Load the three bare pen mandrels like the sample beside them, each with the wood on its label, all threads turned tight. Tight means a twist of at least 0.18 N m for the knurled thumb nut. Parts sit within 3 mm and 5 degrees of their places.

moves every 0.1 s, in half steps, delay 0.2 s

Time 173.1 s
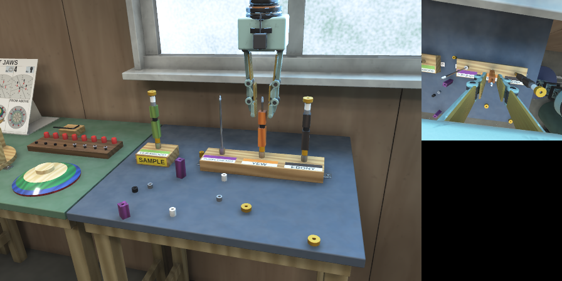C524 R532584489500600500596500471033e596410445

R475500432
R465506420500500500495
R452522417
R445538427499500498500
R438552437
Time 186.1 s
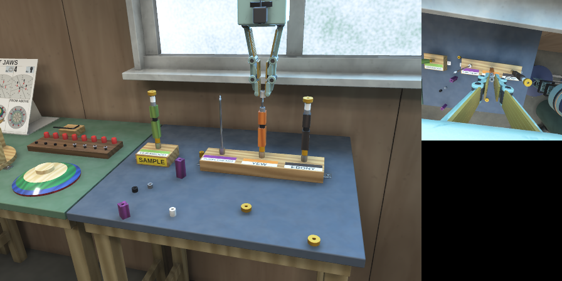C524 R532569489500600500596500471014e603404440

R500528500
R502518499500500500515
R502508499
hold
hold
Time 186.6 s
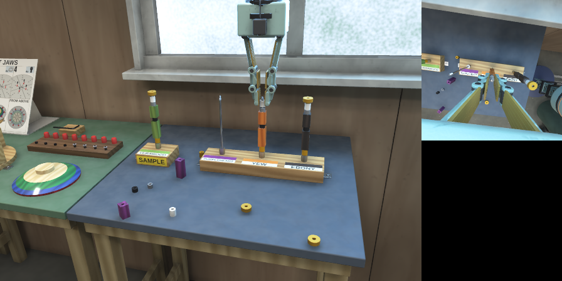C524 R532576489500600500596500471014e600407443

hold
hold
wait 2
R493498479
R487496456500500500510
R488500429502498499500
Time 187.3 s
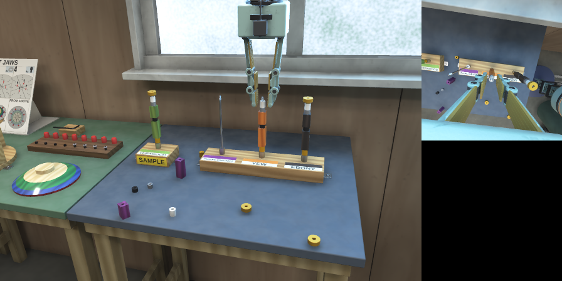C524 R532576489500600500596500471029e600407443

R493508413500490500500
R506522404500464500500
R519534407498438501500
R524540407497428500500
R524540410497424500500
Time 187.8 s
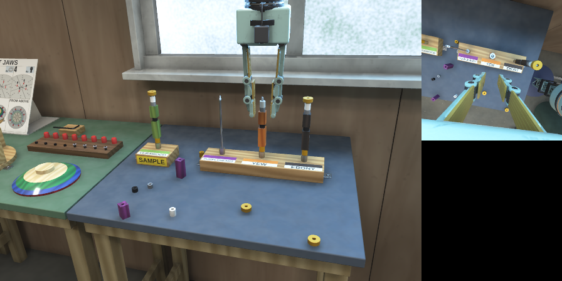C524 R530578469500600501599500483039e598404432

R523540408497424500500
R526540409497424500500
R524540407496424498500
R526542409496424498500
R524542410497426500500
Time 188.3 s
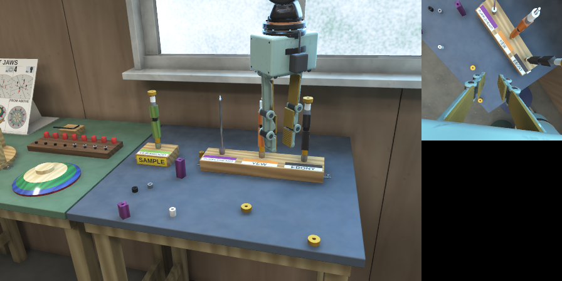C524 R537589444500600502585499553039e594404421

R526540409497426500500
R524538410496424498500
R524538416496426498500
R520532429496434498500
R515526443496444498500
